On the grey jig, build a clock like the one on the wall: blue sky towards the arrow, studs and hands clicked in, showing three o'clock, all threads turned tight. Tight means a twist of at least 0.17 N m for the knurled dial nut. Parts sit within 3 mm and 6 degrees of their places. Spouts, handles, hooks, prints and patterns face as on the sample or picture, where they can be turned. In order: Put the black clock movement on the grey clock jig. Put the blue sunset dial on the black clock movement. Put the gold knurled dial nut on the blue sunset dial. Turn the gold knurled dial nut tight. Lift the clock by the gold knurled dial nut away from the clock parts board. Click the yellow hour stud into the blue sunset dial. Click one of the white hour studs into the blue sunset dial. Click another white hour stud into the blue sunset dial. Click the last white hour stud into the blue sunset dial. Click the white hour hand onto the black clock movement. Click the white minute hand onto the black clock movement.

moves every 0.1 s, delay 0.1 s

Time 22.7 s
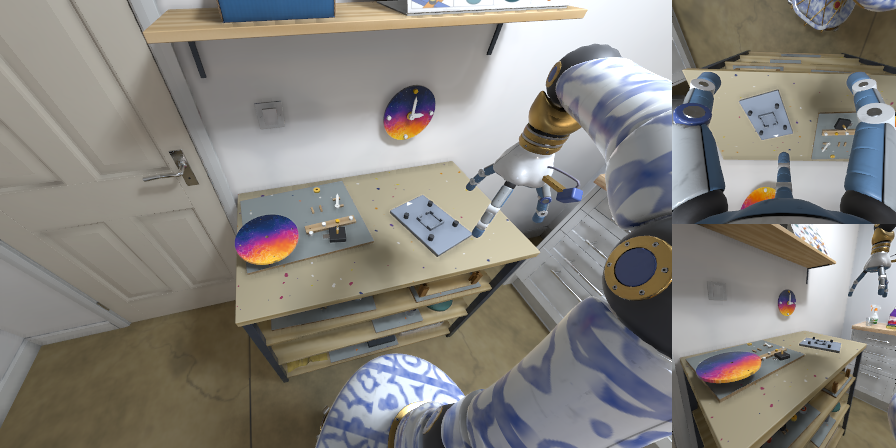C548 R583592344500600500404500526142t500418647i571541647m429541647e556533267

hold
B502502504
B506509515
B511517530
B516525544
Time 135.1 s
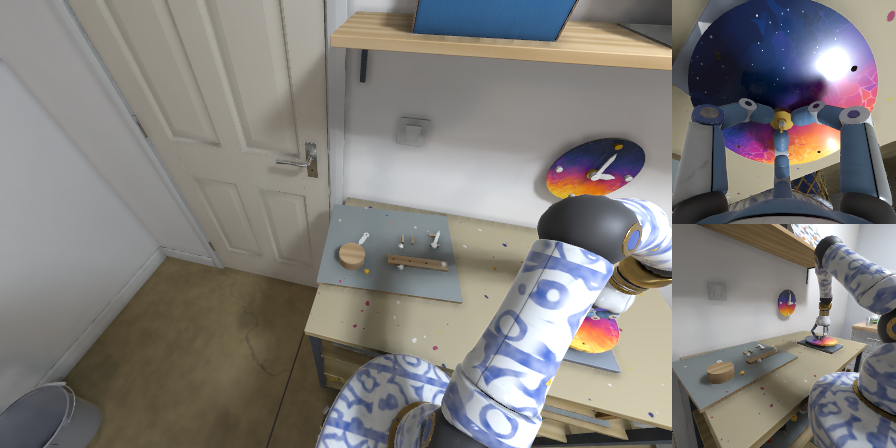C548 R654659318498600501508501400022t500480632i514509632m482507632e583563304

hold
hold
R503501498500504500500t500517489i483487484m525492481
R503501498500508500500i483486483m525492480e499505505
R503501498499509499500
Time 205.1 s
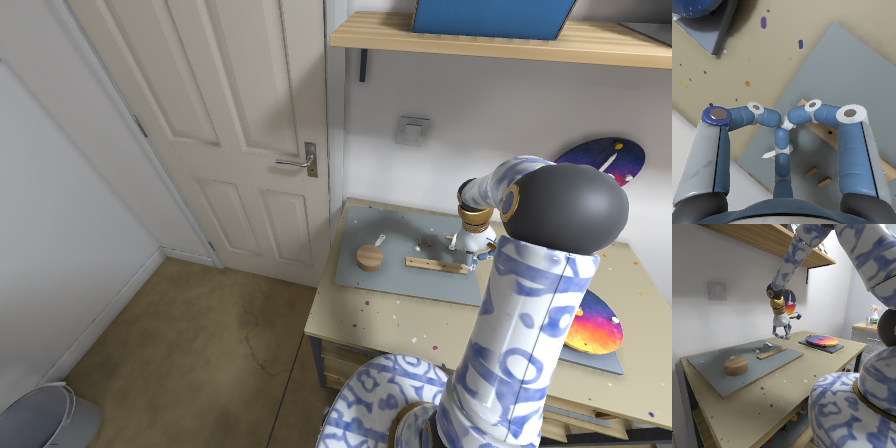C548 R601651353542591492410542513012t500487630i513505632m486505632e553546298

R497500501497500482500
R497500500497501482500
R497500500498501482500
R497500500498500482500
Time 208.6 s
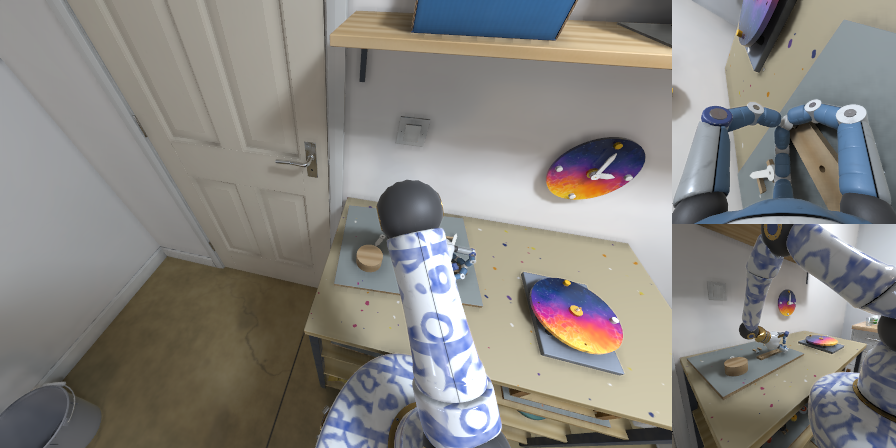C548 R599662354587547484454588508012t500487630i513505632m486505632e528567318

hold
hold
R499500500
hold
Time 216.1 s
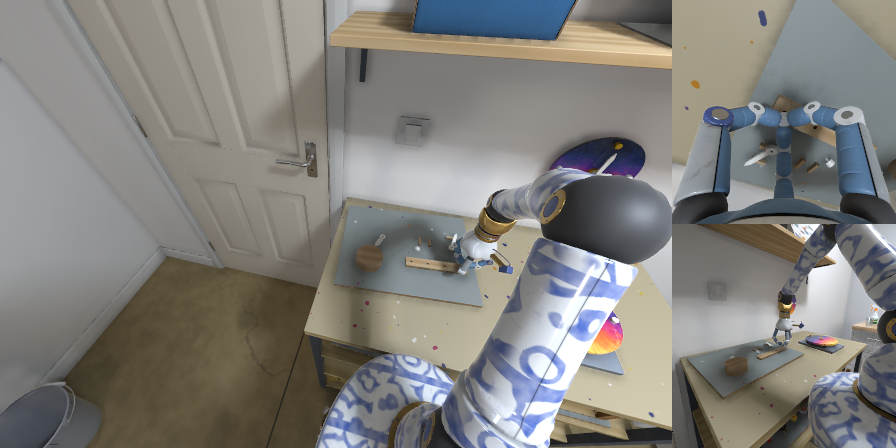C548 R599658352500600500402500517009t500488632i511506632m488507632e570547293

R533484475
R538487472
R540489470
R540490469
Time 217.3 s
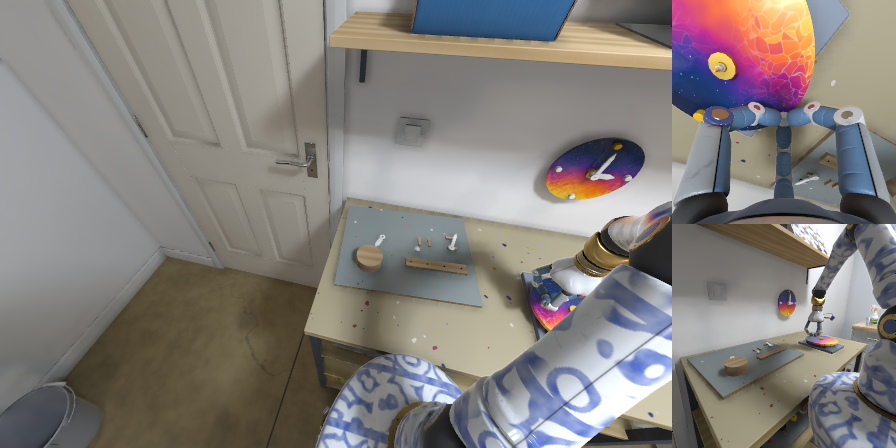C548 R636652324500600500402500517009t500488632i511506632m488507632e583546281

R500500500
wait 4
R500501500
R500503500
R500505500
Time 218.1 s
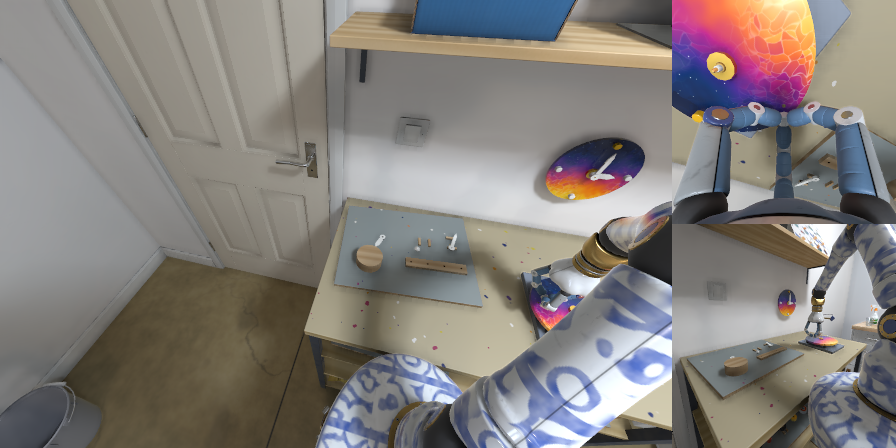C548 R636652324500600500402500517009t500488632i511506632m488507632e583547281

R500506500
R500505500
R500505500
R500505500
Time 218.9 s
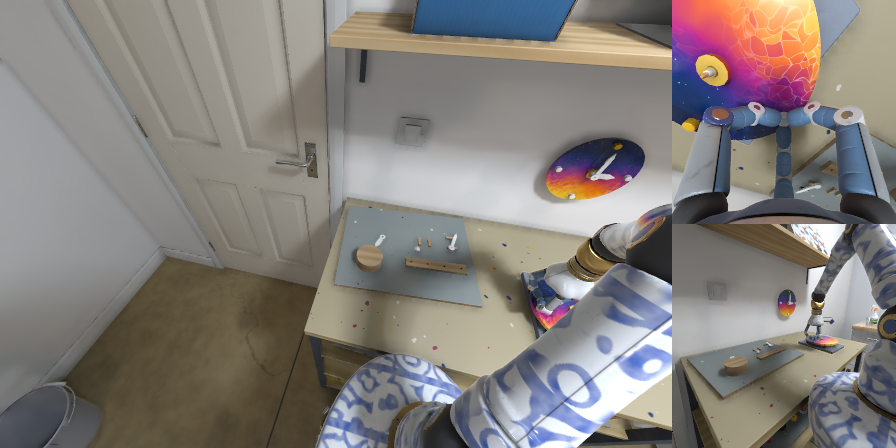C548 R636657324500600500402500517009t500488632i511506632m488506632e584548282

R500503500
R500503500
R500502500
R500502500
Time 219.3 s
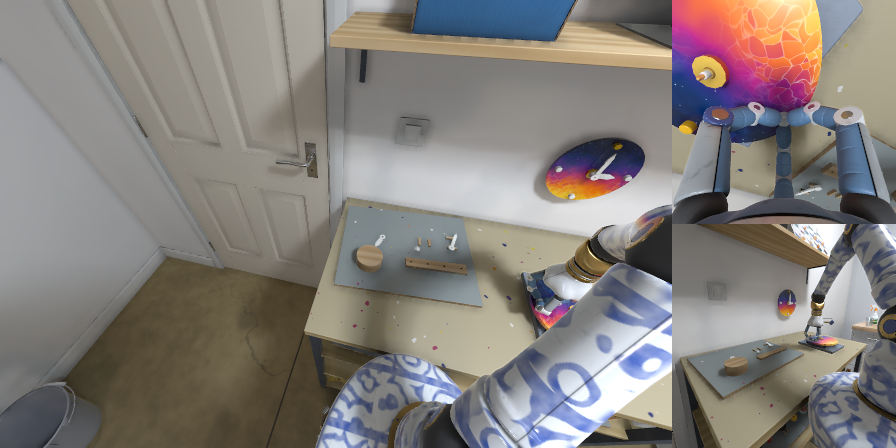C548 R636658324500600500402500517009t500488632i511506632m488506632e585548282

R500503500
R500504500
R500505500
R500506500
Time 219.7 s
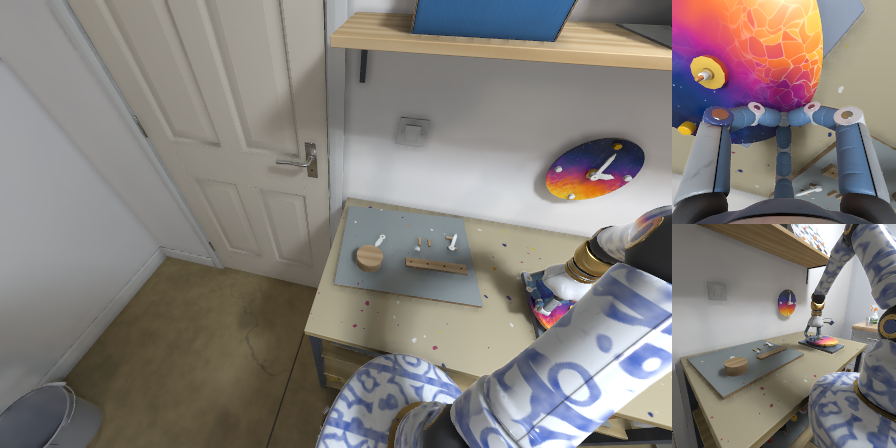C548 R636658324500600500402500517009t500488632i511506632m488507632e585549283

R500506500
R500507500
hold
hold
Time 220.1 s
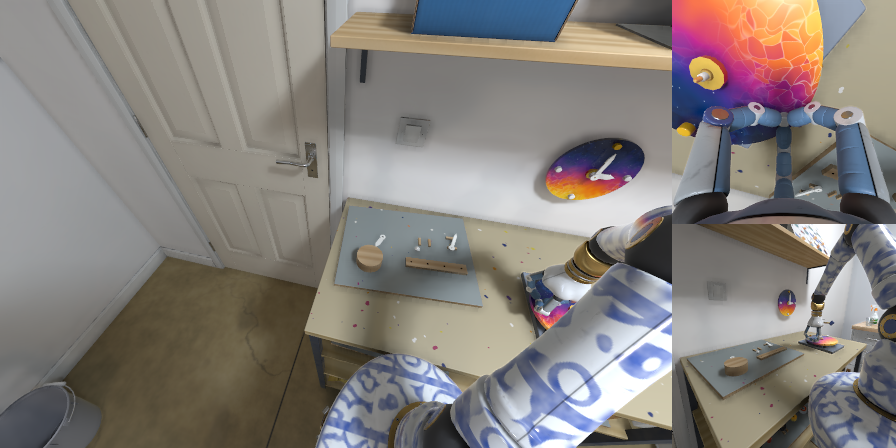C548 R636659325500600501402500517009t500488632i511507632m488507631e585549283

R500503500t500512491i483490486m517490486
R500500500500500500500t500504498i494497497m506497497
R500499500t500499500i500501500m500501500
Ri501501500m499501500
Rt500498500i502501500m498501500
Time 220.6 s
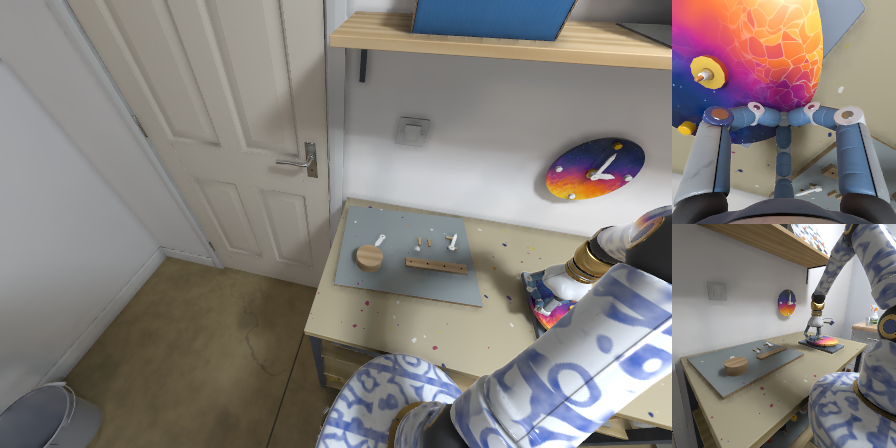C548 R636658324500600501402500517013t500486632i512507632m487507632e585548282

Rt500498500m498501500
R500498500t500498500i502501500
R499490501500501500500t500494500i505503500m496503500
R498483502500503500500
R493485505500509500500i504502500
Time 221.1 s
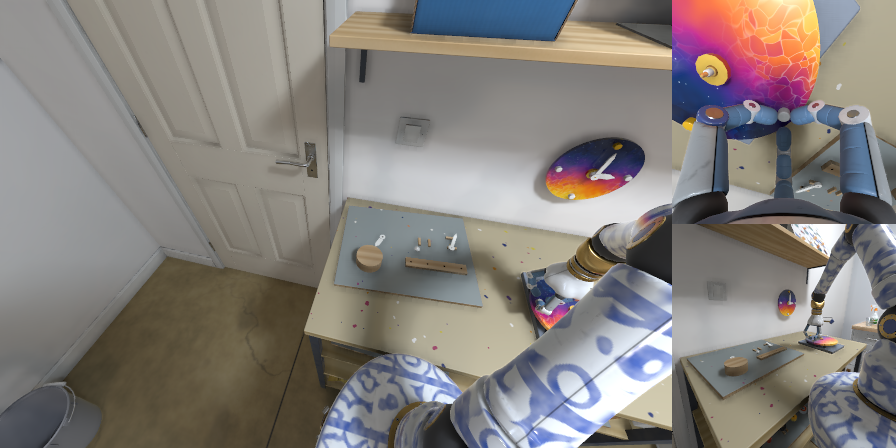C548 R635654325500600501402500519022t500481632i516510632m483510632e583547281

R488491508500515500500
R486496510500518500500
R486498510500519500500
R486499510500519500500
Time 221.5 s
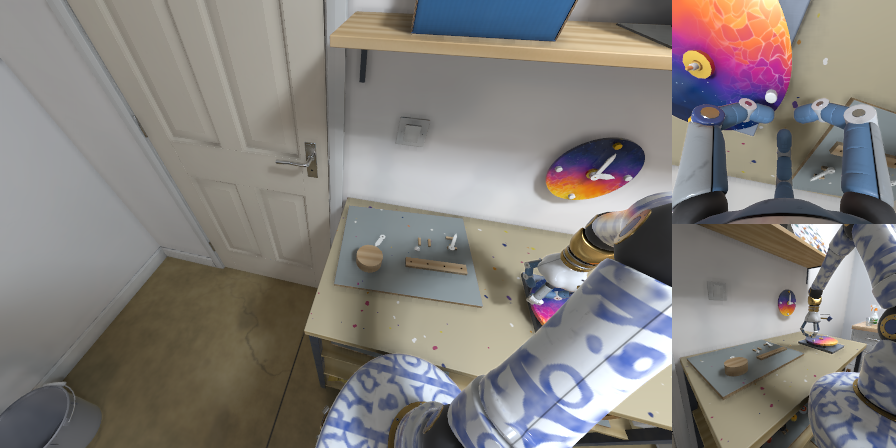C548 R629652329501600501410500544025t500479632i518510632m482510632e578545283

R485500510500518500500
R485500510500518500500
R486500510500519500500
R486500510500519501500
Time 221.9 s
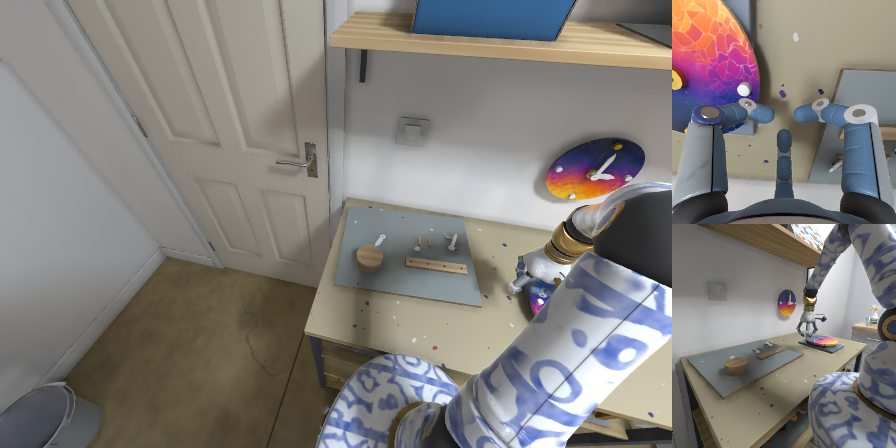C548 R623652333501600501427500568025t500479632i518510632m482510632e574545286

R485499510500518501500
R485499510500518500500
R485499510500518500500
R486499510500519500500
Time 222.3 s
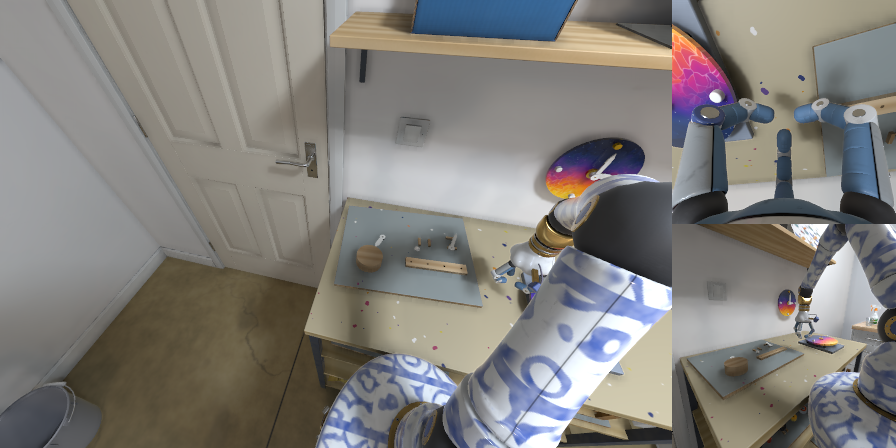C548 R616651338500600500449500586025t500479632i518510632m482510632e570544288

R486500510500519500500
R486500510500518500500
R486499510500518500500
R485499510500518500500
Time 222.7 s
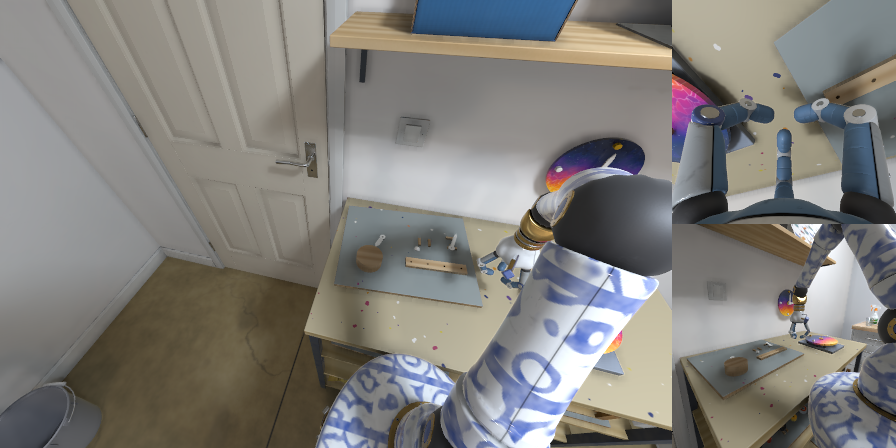C548 R610651342501600500475500597025t500479632i518510632m482510632e566544290

R485499510500518500500
R486500510500519500500
R486500510500519500500
R485499510500518501500
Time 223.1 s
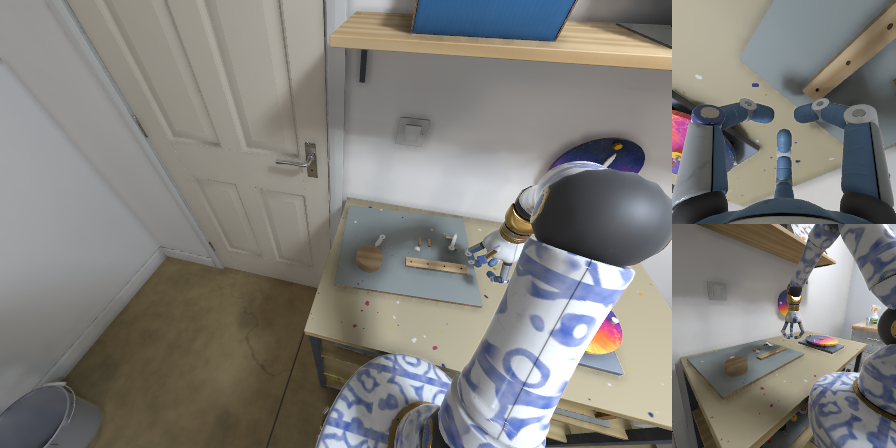C548 R603651347501600500504500600025t500479632i518510632m482510632e562544293

R485499510500518500500
R486500510500519500500
R485500510501519500500
R486500510501518500500
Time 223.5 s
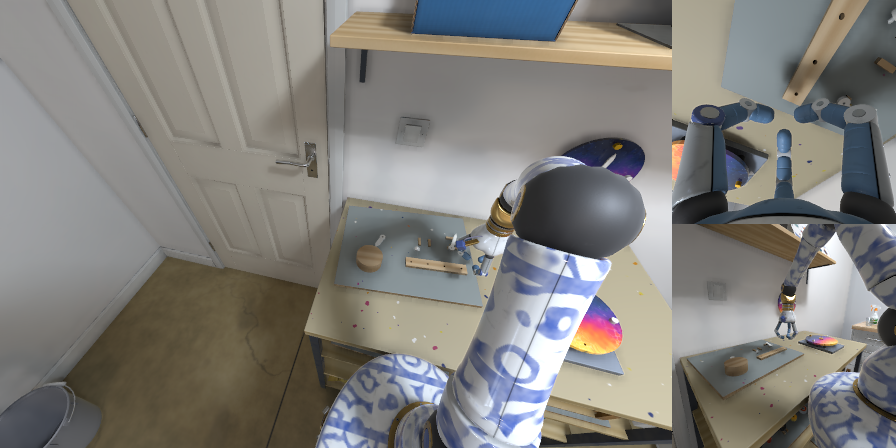C548 R597651351500600500533500594025t500479632i518510632m482511632e558545295

R486499510500518500500
R486499510500519500500
R485499510500518500500
R485500510500518500500
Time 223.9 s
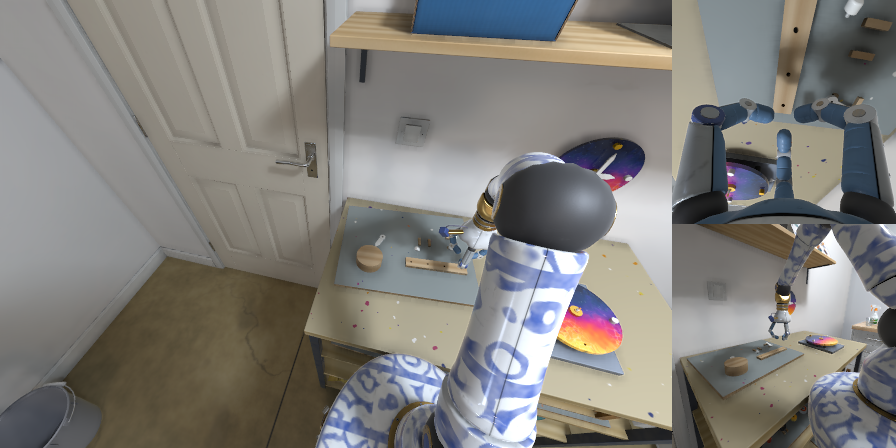C548 R590651356500600500558500581025t500479632i518510632m482511632e554546298

R486500510500519500500
R485500510500518500500
R485499510501518500500
R486499510501519500500
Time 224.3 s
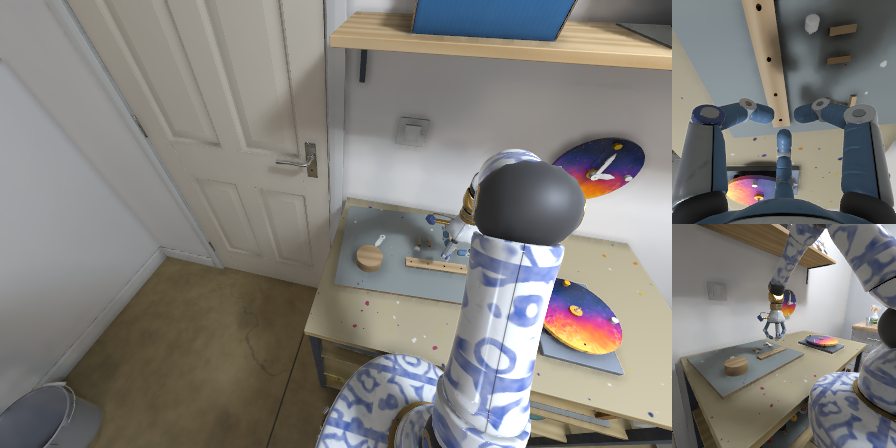C548 R584651361500600500579500561025t500479632i518510632m482511632e550547300

R486499510500519500500
R486500510500518500500
R485500510500518500500
R485499510500518500500
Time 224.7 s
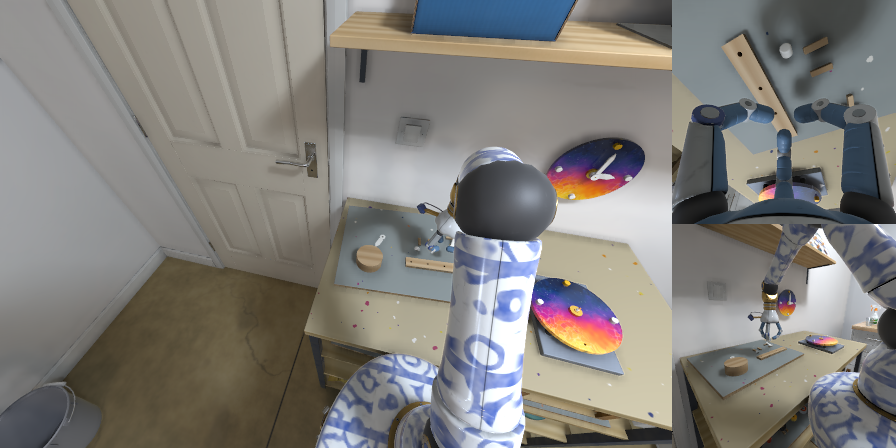C548 R577651365500600500593500536025t500479632i518510632m482511632e545549302

R485499510501518500500
R486500510501519500500
R486500509500519500500e487506506
R486500510500518500500e486507506
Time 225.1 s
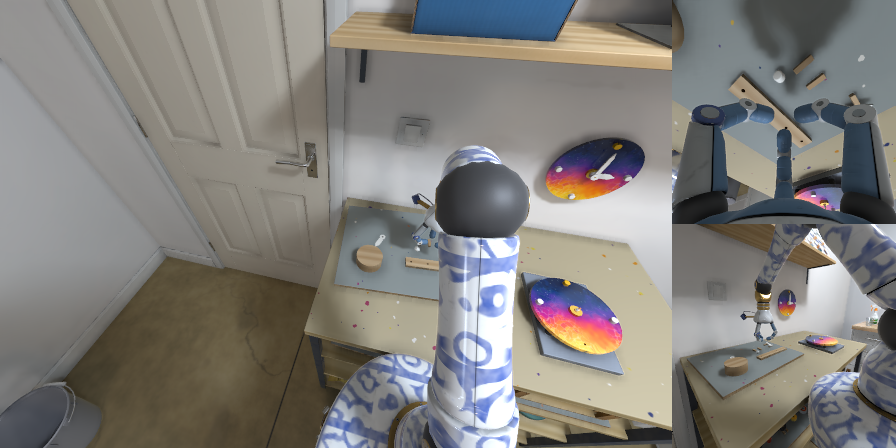C548 R571650370500600500600500508025t500479632i518510632m482511632e540551305

R485500510500518500500
R487503508500516500500
R490506507501513500500
R494510504501508500500
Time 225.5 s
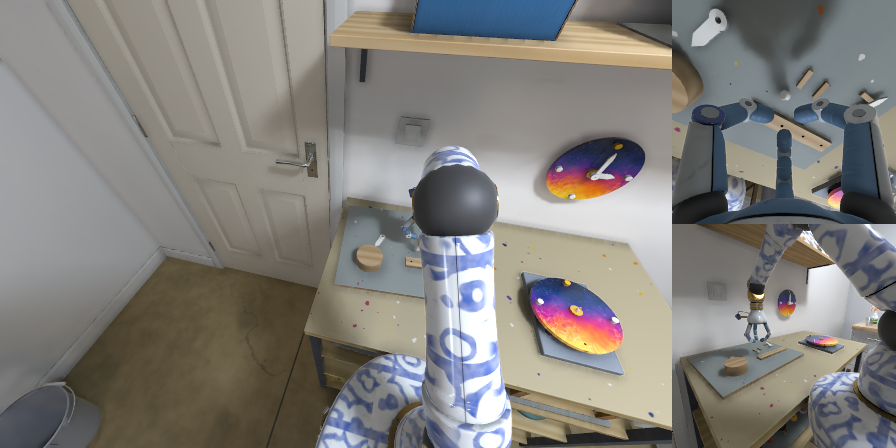C548 R565652373500600500599500483025t500479632i518510632m482511632e536553307

R497512502
R500508500
R501503500500500500500
hold
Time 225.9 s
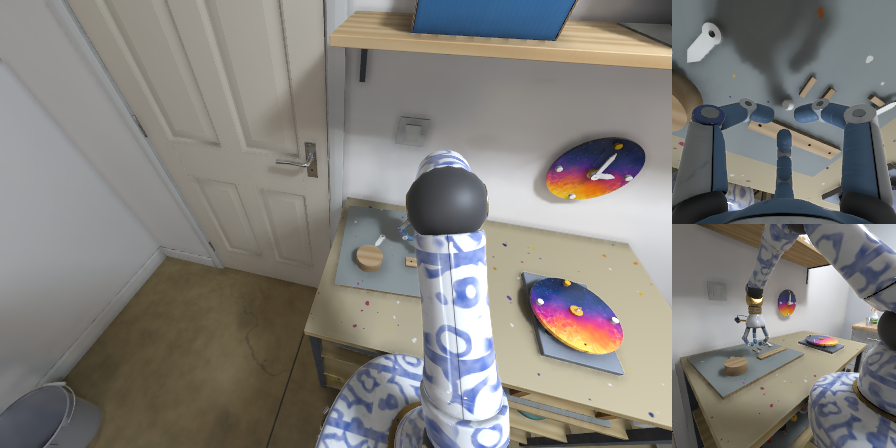C548 R565655374500600500598500481025t500479632i518510632m482511632e535555309

hold
hold
R499506499500501500500
R499513498500502500500
R499518498500502500500
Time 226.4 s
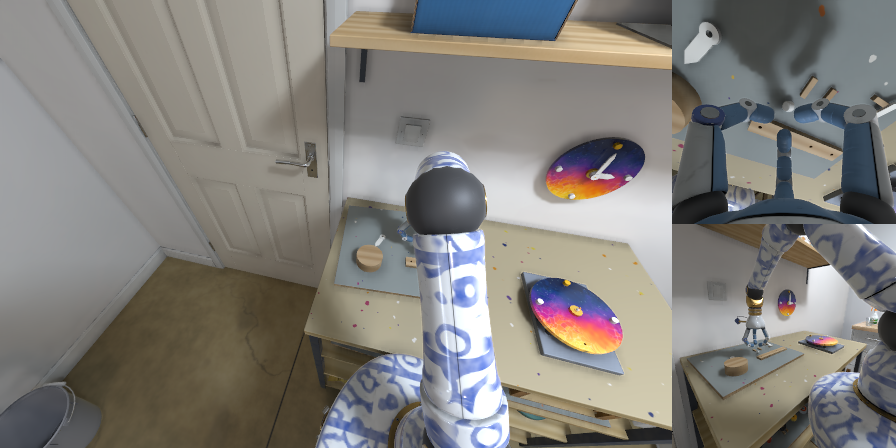C548 R564658374500600500598500479025t500479632i518510632m482511632e535556310

R500519499500502500500
R500515499
R500510499
hold
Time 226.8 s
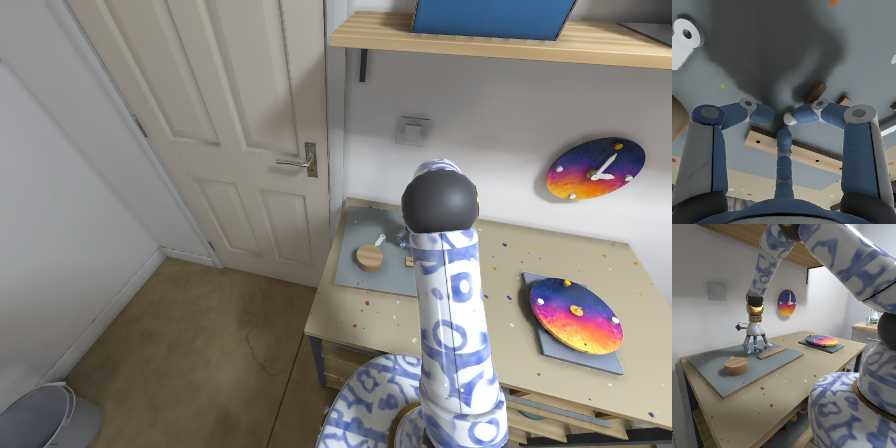C548 R564665373500600500597500477025t500479632i518510632m482511632e535558312

R500501500
hold
Rt500505500i496498500m504498500
hold
Rt500505500i496498500m504498500
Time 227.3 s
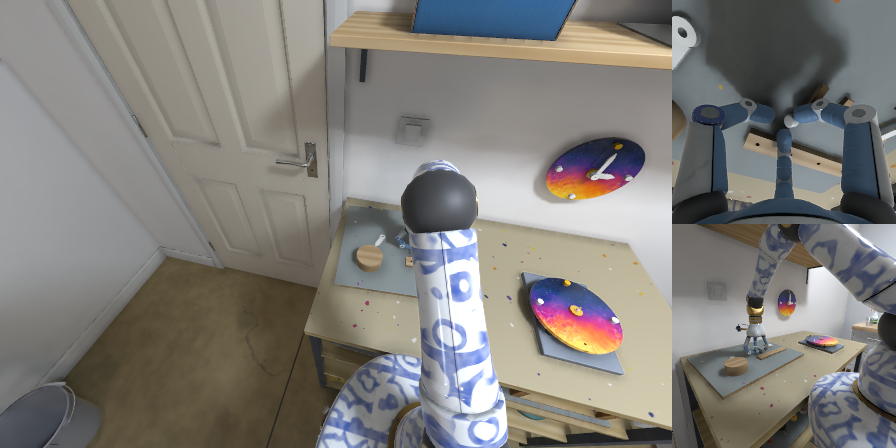C548 R564665373500600500597500477021t500482632i516510632m484510632e535558312

Rt500499500i499499500m501499500
Rt500501499i496498498m503498498
Rt500503498i495497497m504497497
hold
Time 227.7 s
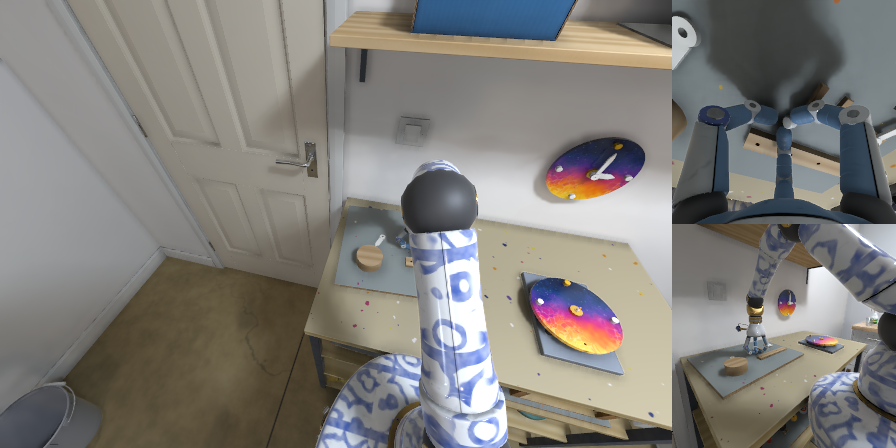C548 R564665373500600500597500477016t500484632i514508632m486508632e535558312

Ri495498497m505498497
hold
Rm505499498
hold
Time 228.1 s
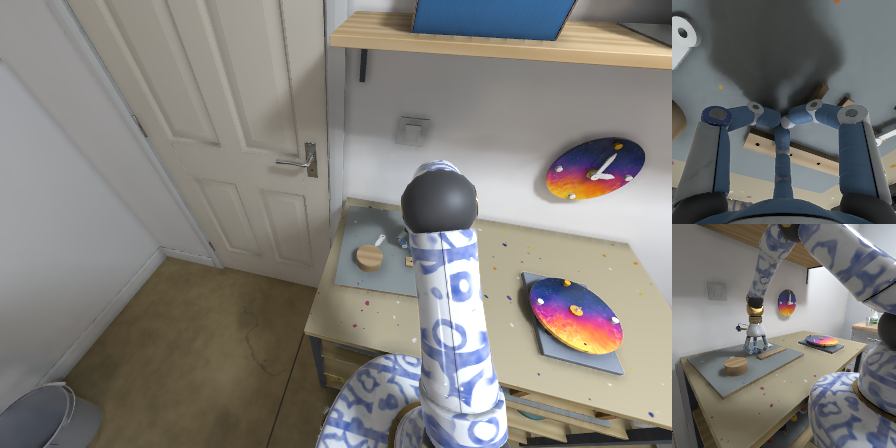C548 R564665373500600500597500477013t500487630i514506632m486506631e535558312

hold
R500498500
R500497500
R500496500
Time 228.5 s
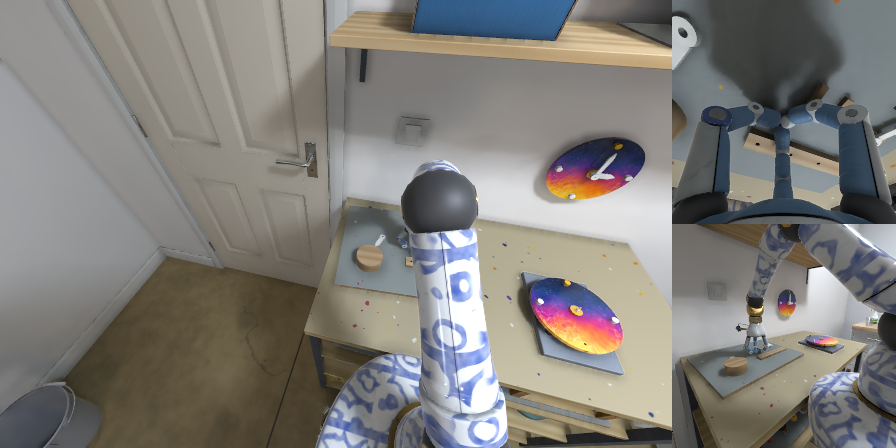C548 R564665373500600500597500477013t500487630i514506632m486506632e535558312

R500495500t500499501i496500498m504500498
R500494500t500500501i495499497
R500495500t500501500m505499497
R500495500t500501499
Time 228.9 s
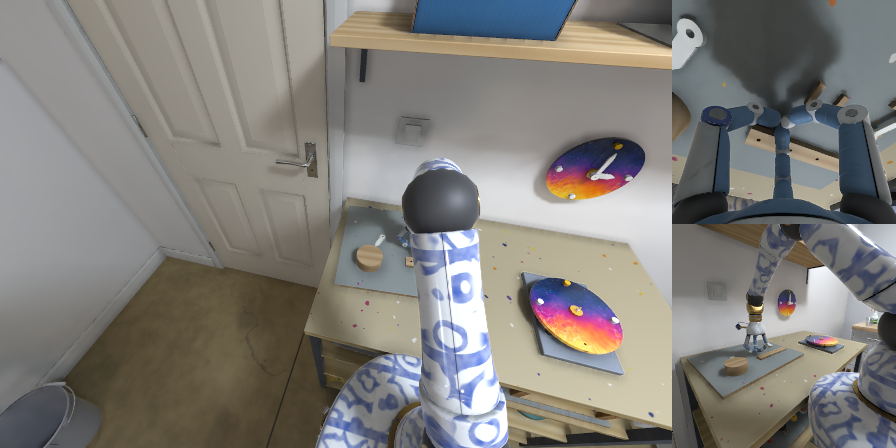C548 R564663373500600500597500477013t500487631i514506632m486506632e535557311

R500495500
R500495500m505500498
R500496500
hold
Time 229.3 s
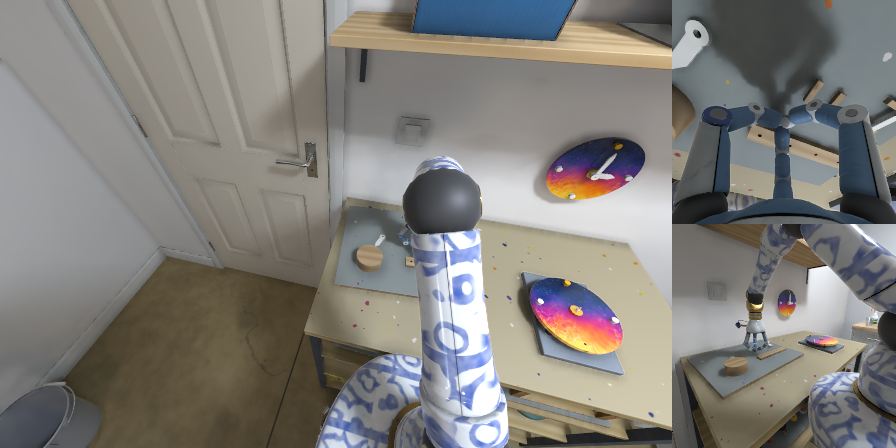C548 R564661373500600500597500477012t500488630i514506632m486506632e535556310

R500499500
hold
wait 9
R502491499500500501500
R506482497501500503500
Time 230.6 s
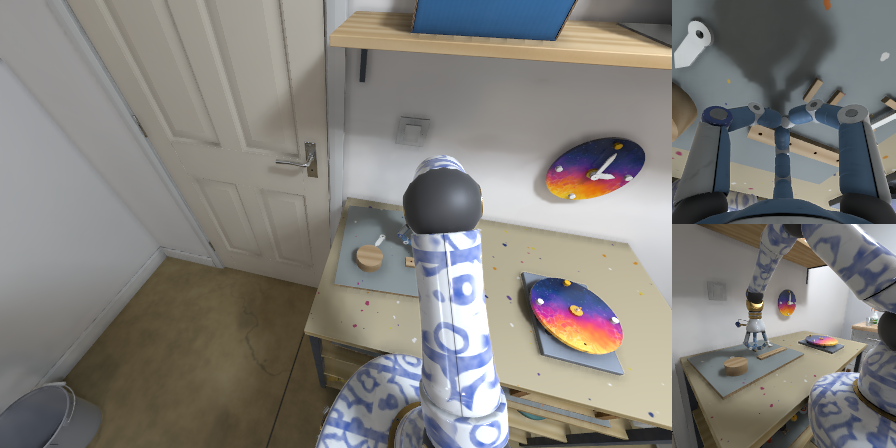C548 R564660373500600500597500477012t500488630i514506632m486506632e535556310

R515483491502500509500
R524489485502499514500
R529493483502499517500
R530496483503499518500
